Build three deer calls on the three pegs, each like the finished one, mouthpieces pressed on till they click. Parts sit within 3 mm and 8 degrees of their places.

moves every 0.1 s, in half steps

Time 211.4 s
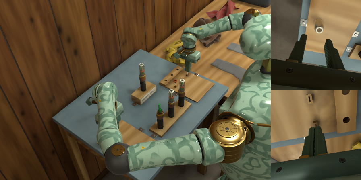C543 R550763560498600499423499564000e620687553 L460740443500600500564500577036e477686373

R500490500
R500472500
R500446497
R498418493
R491406476
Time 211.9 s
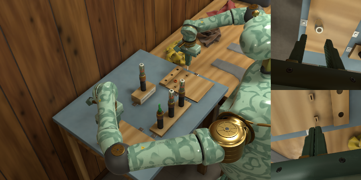C543 R550750559498600499423498564000e621682554 L460740443500600500564500577036e477686373

R481410453
R470422430
R464436418
R460444410500502500500
R460452407
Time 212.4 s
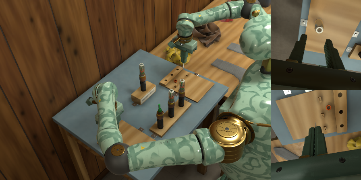C543 R541732539498600499423499564000e615673552 L460741443500600500564500577036e477686373

R459456404
R458458403
R459462401
R457466400500500500500
R456468402
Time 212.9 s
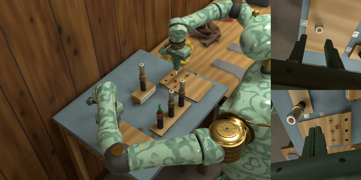C543 R529722513498600500423499564000e598667545 L460740443500600500564500577036e477686373

R456470402
R457474400
R457476397
R457480397
R457484400
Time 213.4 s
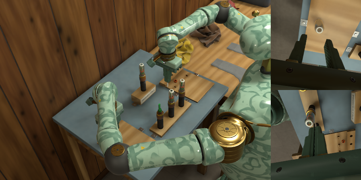C543 R518716486499600499423500564000e579663531 L460740443500600500564500577036e477686373

R458490403500500503500
R462500411
R471516433
R484532465
R494542491
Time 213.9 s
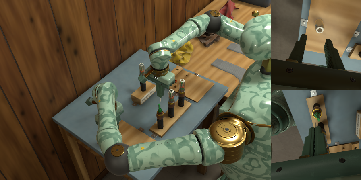C543 R510719469498600500423499564000e566664516 L460741443500600500564500577036e477686373

R500546500
R502542501
R501540498e496530505
R501528498e496524502
R502514501e497512500
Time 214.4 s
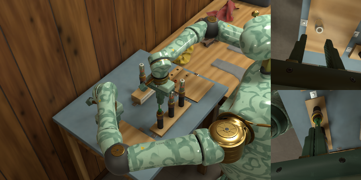C543 R510729469498600499423499564000e565671517 L460741443500600500564500577036e477686373

R502502501e500506503
Re498500499
hold
hold
R500500500
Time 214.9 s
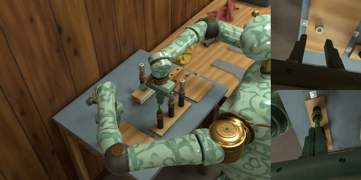C543 R510729469498600499423499564000e565672517 L460740443500600500564500577036e477686373

R496500502
R495502504
R497502500
R500502500
R501502498
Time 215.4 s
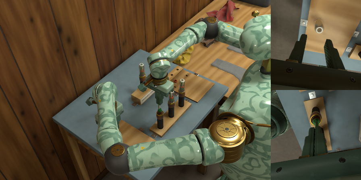C543 R509730470498600499423499564000e565672517 L460741443500600500564500577036e477686373

R501504498
R501504498
R502502501
R502502501
hold
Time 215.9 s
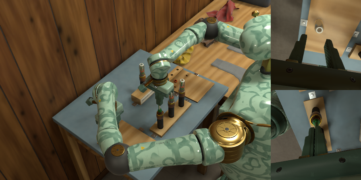C543 R509731470498600499423499564000e565673517 L460740443500600500564500577036e477686373

R501502498
R501502498
R501504498
R503502500
hold
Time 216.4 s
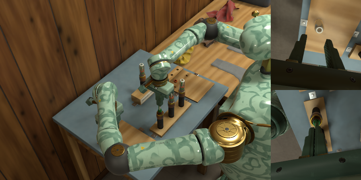C543 R509732470498600499423499564000e565673517 L460741443500600500564500577036e477686373

hold
hold
R501498498500500500512
hold
hold
hold
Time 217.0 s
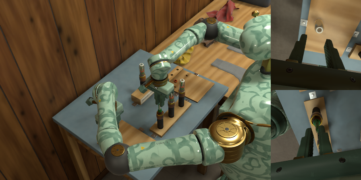C543 R509732470498600499423499564012e565673517 L460741443500600500564500577036e477686373

R502490504500502500500
R504472511500504500500
R510462533500512500515
R521462566498522499500
R529474592498530499500
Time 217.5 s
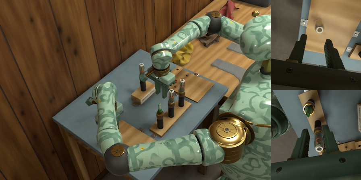C543 R512724479498600499432500573027e569669522 L460741443500600500564500577036e477686373

R533494602500532500500
R532510604500532500500
R530520603501532498500e557524558
R530528603501532498500e556528552
R533536600501532498500e559524547
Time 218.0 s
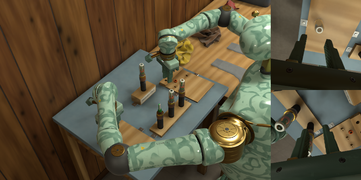C543 R520729507498600499456500590027e585672538 L460741443500600500564500577036e477686373

R531540598500532500500
R529544594500532500500
R529552594501532498500
R529556592501532498500
R527564588500532500500
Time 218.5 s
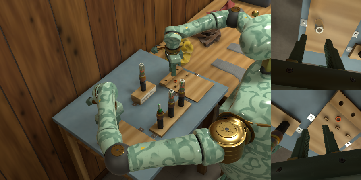C543 R528742532498600499485501599027e598680547 L460741443500600500564500577036e477686373

R523568580500530500500
R521576571500530500500
R518584559500532500500
R513580542500530500500
R507564520503524500500
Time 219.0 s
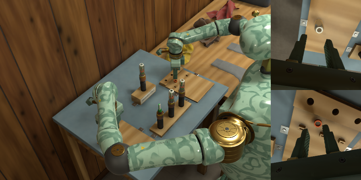C543 R533763548498600498512502599027e604692549 L460740443500600500564500577036e477686373

R502540507503516500500
hold
R500502500
hold
hold
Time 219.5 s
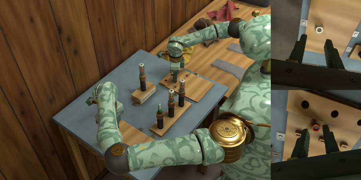C543 R533767549499600499517501598027e604695548 L460740443500600500564500577036e477686373

R501510498
R501520498
R500522500
R500516500
hold
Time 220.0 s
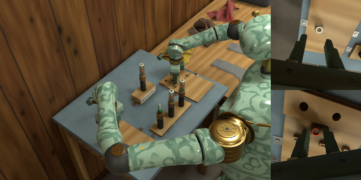C543 R533771549499600499517501598027e603697548 L460740443500600500564500577036e477686373

hold
R500500500
R501500498499500502473
hold
R500500500500500500500
hold
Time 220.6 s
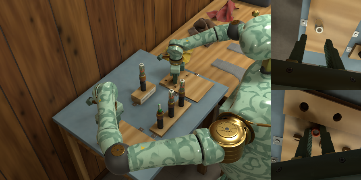C543 R533771549498600499517502598017e603697548 L460740443500600500564500577036e477686373

R501488498500498500500
R501468496500494500500
R497442488500488500500
R492420471500478500500
R488410453500470500500
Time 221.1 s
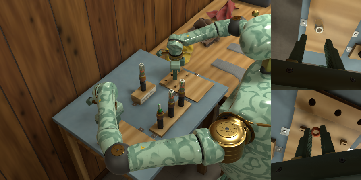C543 R532761546498600499508501600017e604691549 L460740443500600500564500577036e477686373

R483410437500468500500
R480418427500468500500
R476426419500470500500
R473434412500468500500
R474440405498468499500
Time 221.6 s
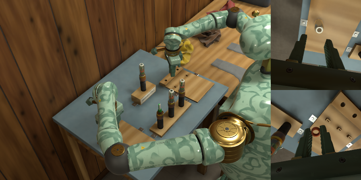C543 R526739526498600500478500598017e596679546 L460741443500600500564500577036e477686373

R474446405498468499500
R472452404500468500500
R470456400500468500500
R470462397500470500500
R471468396500470500500
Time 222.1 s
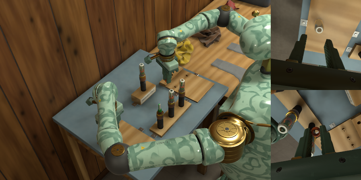C543 R518727500499600499451500587017e582671536 L460740443500600500564500577036e477686373

R469476394499468502500
R469486394499468502500
R470500397499468502500
R475514416499472502500
R484528445499476502500
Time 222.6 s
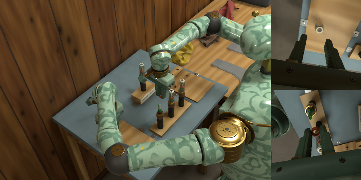C543 R510726473499600499428500570017e567669519 L460741443500600500564500577036e477686373

R492528474499484502500
R499516492
R501504498502498501500e500512503
Re500508503
R502498501500500500500
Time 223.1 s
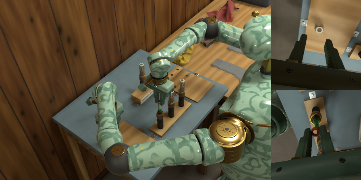C543 R509729470498600499423499564017e565672517 L460741443500600500564500577036e477686373

hold
hold
hold
R501500498
R498504499
R498506499
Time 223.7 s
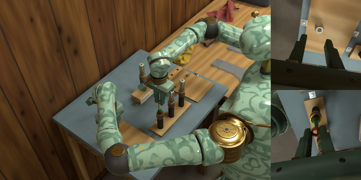C543 R509730470498600499423499564017e565672517 L460740443500600500564500577036e477686373

R500506500
R501508498
R501508498
R500508500
R500510500
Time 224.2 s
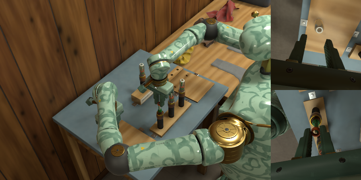C543 R509732470498600499423499564017e565674517 L460741443500600500564500577036e477686373

R500510500
R501510498
R503510500
R503510500
R503510500
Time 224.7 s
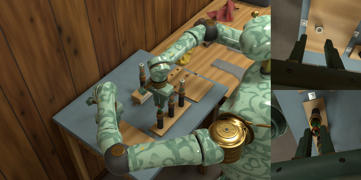C543 R509735470498600499423499564017e564675517 L460741443500600500564500577036e477686373

R501510498
R501510498
R500510500
R500510500
R501510498
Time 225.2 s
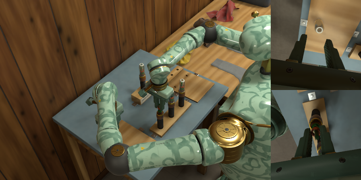C543 R509738470498600499423499564017e564677517 L460741443500600500564500577036e477686373

R503508500
R503504500
hold
R500500500
hold
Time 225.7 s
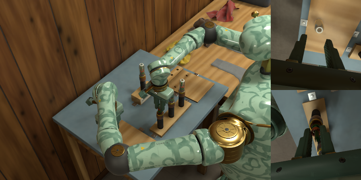C543 R509739470498600499423499564017e564678517 L460740443500600500564500577036e477686373

R501500498500500500510
hold
hold
hold
R502496501 L502504501
R505480506 L505522504
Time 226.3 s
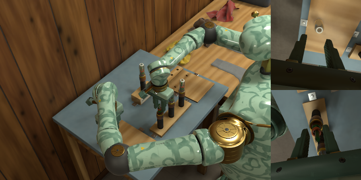C543 R509739470498600499423499564027e564678517 L460741443500600500564500577036e477686373

R511464516500500500533 L508544506
R525450536 L510556507
R541444559 L508554509
R553448575 L507534508
R556458582 L503510502
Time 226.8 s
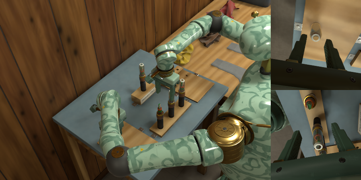C543 R517727481497600499423498564060e574670528 L461753445501600500564500577036e477692375

R559466585
R562472587
R564478591500500497500
R563482590
R561486591
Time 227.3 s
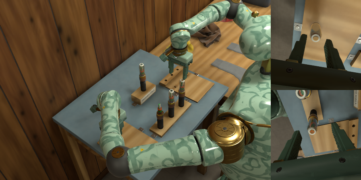C543 R533720504497600499423499564060e595665543 L461753445500600500564500577036e477692374

R563488590
R563490590
R563492590
R563496590500500497500
R561498586
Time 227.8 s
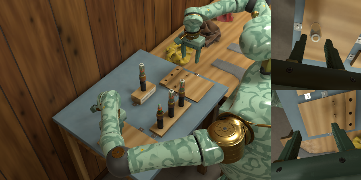C543 R549718528498600499423499564060e619665551 L461753445500600500564500577036e477692374

R548502566
R532504547
R516504525
hold
hold
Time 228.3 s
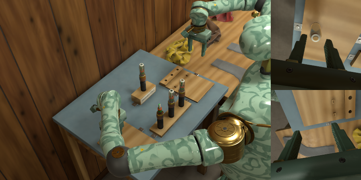C543 R556719539498600499423499564060e628666552 L461753445500600500564500577036e477692374

hold
L501512498
L498526499
L500540500
L500546500502502501500
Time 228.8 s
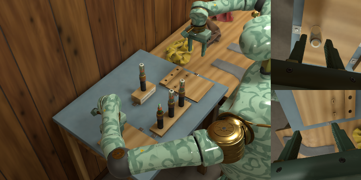C543 R556719539498600499423499564060e628666552 L461760445500600500564500577036e477695375

L501538498
L501522498
L502508501
hold
L500500500
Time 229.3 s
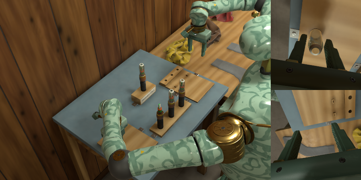C543 R556719539498600499423499564060e628666552 L461764445500600500565500576036e478698375

L501500498500500500464
hold
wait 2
L502496501
L509480504
L522460511
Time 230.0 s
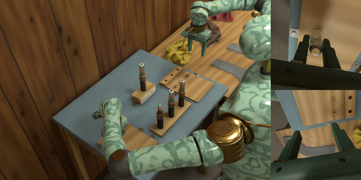C543 R556719539498600499423499564060e628666552 L462763445500600500565500576026e477697375

L538436519
L554420528
L564412535
L568414536
L569412537498498499500
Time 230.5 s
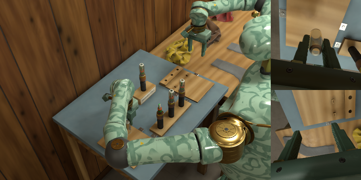C543 R556719539498600499423499564060e628666552 L476743453499600501565500576026e476687380

L569414537
L571416539
L574418541
L576422542
L579428542
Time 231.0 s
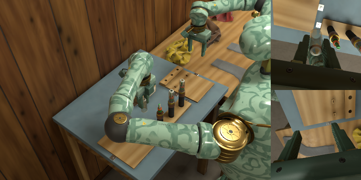C543 R556719539498600499423499564060e628666552 L495721463499600500564500577026e478671393

L579448542
L571474539e516474555
L545508524e508506536
Re502504501 L518534509
L503546500
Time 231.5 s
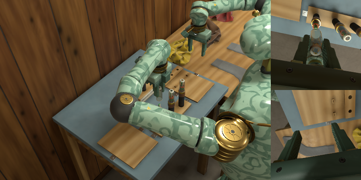C543 R557719539498600499423499564060e628666552 L509717471500600500564500577026e481666404

L501546498
L501542498
L501536498
L501522498
L500508500
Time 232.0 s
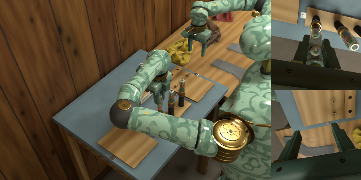C543 R556719539498600499423499564060e628666552 L509728471500600500564500577026e480673405

hold
hold
L501510498
L501524498
L501532498
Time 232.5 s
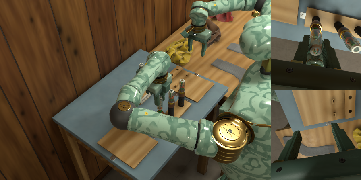C543 R556719539498600499423499564060e628666552 L509730471500600500564500577026e480675405

L501528498
L500520500
L500512500
L501508498
L501506498
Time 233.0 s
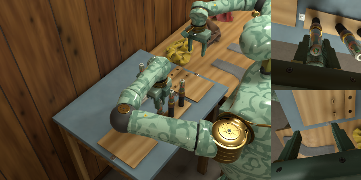C543 R556719539498600499423499564060e628666552 L509735471500600500564500577026e479678405

L501508498
L500512500
L501514498
L501514498
L501516498
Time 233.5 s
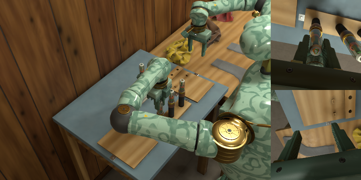C543 R557719539498600499423499564060e628666552 L509736471500600501564500577026e479679405

L500518500
hold
hold
hold
L501506498
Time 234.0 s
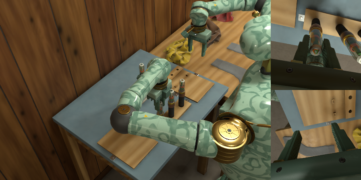C543 R557719539498600499423499564060e628666552 L509737471500600500564500577026e479680405

L501500498500500500510
hold
hold
hold
L498496499
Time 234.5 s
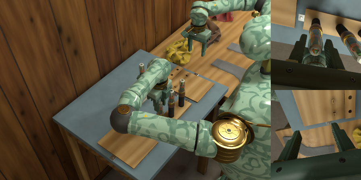C543 R556719539498600499423499564060e628666552 L509738471500600500564500577036e479680405

L498480499
L497462498500500500524
L490436490e499466484
L479418482
L466414469
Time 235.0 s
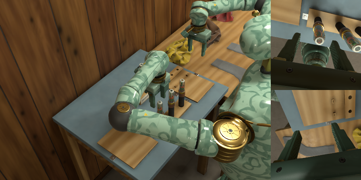C543 R556719539498600499423499564060e628666552 L507725469500600501564500577060e479672402

L453426459
L440440447
L430456440
L427476435498500499500
L423492432
